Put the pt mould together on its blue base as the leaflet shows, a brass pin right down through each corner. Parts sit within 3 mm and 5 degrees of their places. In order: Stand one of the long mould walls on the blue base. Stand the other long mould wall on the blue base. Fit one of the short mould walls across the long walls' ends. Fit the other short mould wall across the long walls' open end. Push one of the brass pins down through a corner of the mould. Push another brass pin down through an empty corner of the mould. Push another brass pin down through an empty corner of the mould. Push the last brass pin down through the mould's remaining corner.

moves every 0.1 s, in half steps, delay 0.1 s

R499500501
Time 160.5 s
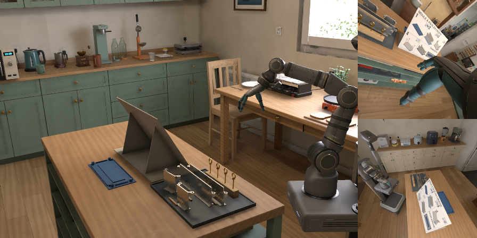C519 R577624646500600500400500504081t513490603i518589604m503590605e666604610

R499496501
R499488501e500488500
R499474501e500474500
R497460500e500458500
R497444500e497448500
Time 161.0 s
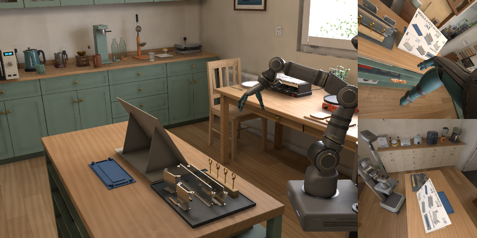C519 R577623646500600500400500504081t513490603i518589604m503590605e666603610

R497434500e497442500
R499432501e497440500
R499434501e497440500
R499438501e500440500
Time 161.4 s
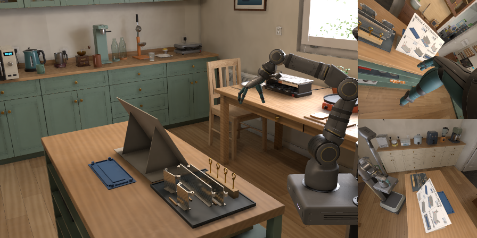C519 R577614646500600500400500504081t513490603i518589604m503590605e666595611

R497440500e500440500
R497440500e500440500
R497442500e500440500
R499442501e500440500
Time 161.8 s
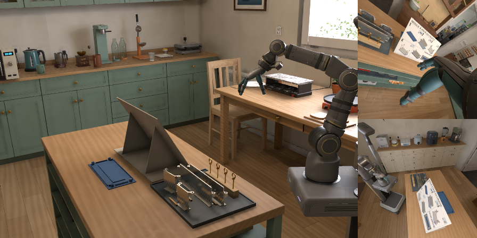C519 R577604646500600500400500504081t513490603i518589604m503590605e666586611

R499442501e500440500
R499440501e500440500
R499440501e500440500
R497442500e500440500
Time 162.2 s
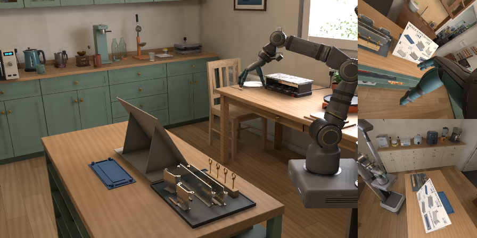C519 R577595646500600500400500504081t513490603i518589604m503590605e666576611

R497442500e500440500
R497440500e500440500
R499444501e503440500
R499452501e506442500
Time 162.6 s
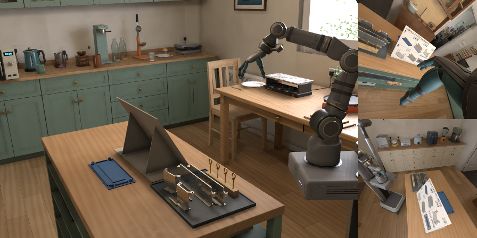C519 R577586646500600500400500504081t513490603i518589604m503590605e666567611

R499466501e506456500
hold
hold
hold
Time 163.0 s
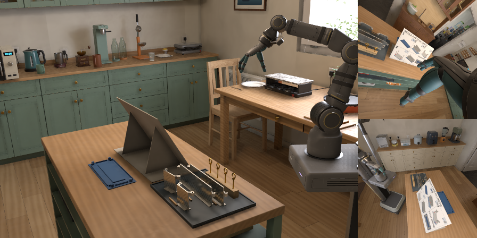C519 R577580646500600500400500504081t513490603i518589604m503590605e666560611

hold
hold
B497504495
R497500500 B490512486
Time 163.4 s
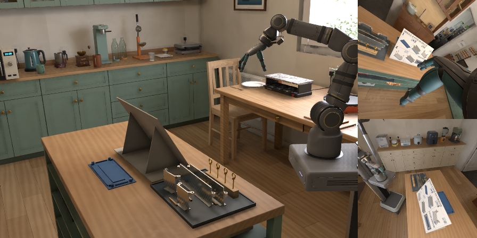C519 R577580646500600500400500504081t513490603i518589604m503590605e666560611

B482523474
B475533463
B469541453
B464548445
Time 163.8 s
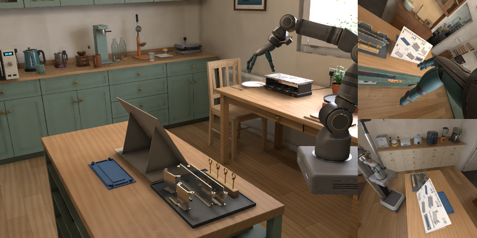C519 R588580643500600500401500512081t513490603i518589604m503590605e672560602

B461552440
R500498497 B460554438
B460553439
B463551442
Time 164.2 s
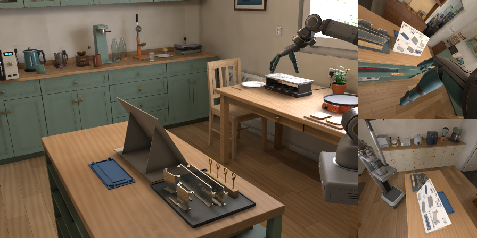C519 R610580631500600500404500529081t513490603i518589604m503590605e686560578

B466545448
B472538457
B478528467
B486518479
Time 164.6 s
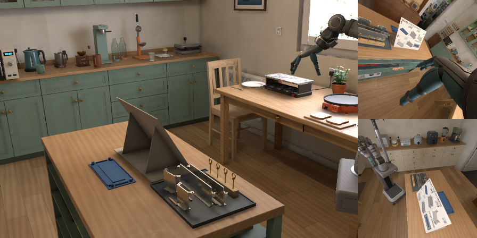C519 R626580619500600500409500542081t513490603i518589604m503590605e694560554

B493508490
B498504497
B500504498
B500508496
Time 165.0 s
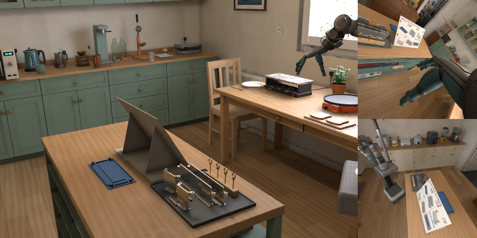C519 R629580617500600500411500545081t513490603i518589604m503590605e696559547

B499512494
B498516492
B498519490
B498523488
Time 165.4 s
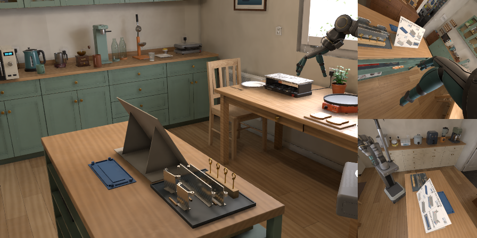C519 R628580613500600500411500546081t513490603i518589604m503590605e694560543

B498527486
B498530484
B498533482
B497537480
